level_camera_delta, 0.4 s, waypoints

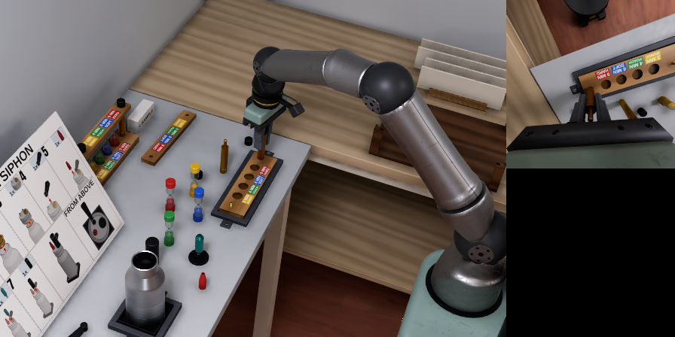R 118 1284 1534, 0 100 0, -58 0 -81, 16. Camera 1354, 5 67 74, 100 -8 0

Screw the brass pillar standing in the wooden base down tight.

R500501500500520500484
